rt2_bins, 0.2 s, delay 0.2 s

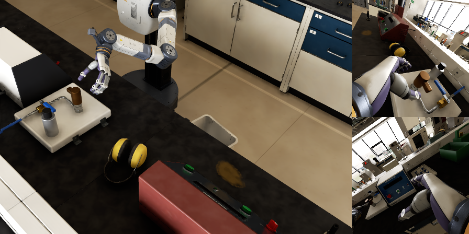R 454 -79 1125, 53 74 -42, 81 -59 0, 96, tips 15 -12 123, 21 106 124, 4 106 125, -13 107 122, -28 104 102. L 763 419 981, 83 -9 -54, -11 -99 0, 79, tips 15 0 124, 21 -94 125, 4 -94 125, -12 -95 122, -27 -92 108. Camera 1430 1414 1939, -56 -44 -70, -66 75 6

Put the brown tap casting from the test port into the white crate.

0 128 128 128 128 128 128 0 128 128 128 128 128 128 128 128 128 128 128 128 128 128 128 143 127 118 128 128 128 82 128 127 128 128 130 128 128 129 128 128 129 128 128 128 128
